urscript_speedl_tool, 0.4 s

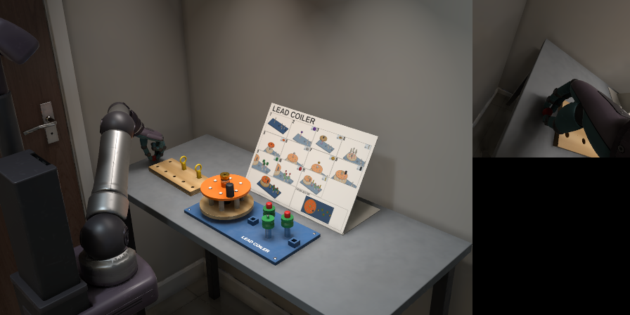R -351 903 1889, 0 100 0, 84 0 55, 10, tips 15 34 125, 24 59 126, 6 59 125, -10 40 59, -21 40 53. Base. Camera 1733, -2 44 90, 100 5 0

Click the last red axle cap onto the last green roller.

speedl(in_tool([-0.105, 0.006, -0.190, 0.00, 0.00, 0.00]), a=5)
rq_move(255)
set_thumb([0.002, 0.003, -0.003])
set_index([0.000, 0.000, 0.000])
set_middle([0.000, -0.002, 0.001])
set_ring([0.000, 0.001, -0.004])
set_little([-0.002, 0.004, -0.005])
set_base([0.000, 0.000, 0.000])
